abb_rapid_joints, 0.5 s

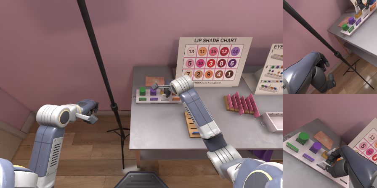R joints 29 30 -51 92 7 -77 26, 550 -143 74, -1 -2 -100, 100 0 -1, 0, tips 15 39 124, 24 54 125, 6 54 125, -10 42 56, -22 42 51. L joints 102 19 -98 123 24 -81 -4, 403 228 97, 0 0 -100, -98 20 0, 11, tips 17 -29 107, 17 -65 108, 6 -43 74, -10 -40 66, -22 -39 59. Torso joints 609. Base. Head 0 53. Camera 108 0 663, 60 0 -80, 0 -100 0
T_ROB_R: MoveAbsJ [28.6,30.0,-51.3,91.9,7.5,-77.3,25.8], vmax, fine, tool0;
T_ROB_R: g_MoveTo 0.0;
T_ROB_R: Set_thumb [15.0,39.2,123.8];
T_ROB_R: Set_index [23.6,54.1,125.1];
T_ROB_R: Set_middle [6.4,53.6,125.2];
T_ROB_R: Set_ring [-10.4,42.1,55.9];
T_ROB_R: Set_little [-22.0,42.2,50.9];
T_ROB_L: MoveAbsJ [102.2,19.2,-98.5,122.8,24.1,-81.1,-3.7], vmax, fine, tool0;
T_ROB_L: g_MoveTo 10.7;
T_ROB_L: Set_thumb [17.3,-28.6,106.5];
T_ROB_L: Set_index [17.4,-65.4,107.7];
T_ROB_L: Set_middle [6.3,-43.2,74.2];
T_ROB_L: Set_ring [-9.8,-40.3,66.2];
T_ROB_L: Set_little [-21.5,-38.9,59.4];
Set_torso [609.5];
Set_base [0.0,0.0,0.0];
Set_head [0.1,52.7];

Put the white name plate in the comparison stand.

T_ROB_R: MoveAbsJ [27.7,30.0,-52.1,91.3,5.2,-77.5,26.5], vmax, fine, tool0;
T_ROB_R: Set_thumb [17.8,58.4,115.8];
T_ROB_R: Set_index [21.5,44.7,121.3];
T_ROB_R: Set_middle [5.4,43.2,120.1];
T_ROB_R: Set_ring [-10.1,41.9,56.0];
T_ROB_R: Set_little [-21.4,41.4,51.2];
T_ROB_L: MoveAbsJ [102.1,19.2,-98.4,122.8,24.1,-81.1,-3.7], vmax, fine, tool0;
T_ROB_L: g_MoveTo 10.5;
T_ROB_L: Set_thumb [17.2,-28.4,106.5];
T_ROB_L: Set_index [17.2,-65.4,107.6];
T_ROB_L: Set_middle [6.3,-43.3,74.3];
T_ROB_L: Set_ring [-9.9,-40.1,65.8];
T_ROB_L: Set_little [-21.1,-39.4,59.1];
Set_base [0.1,-0.1,0.0];
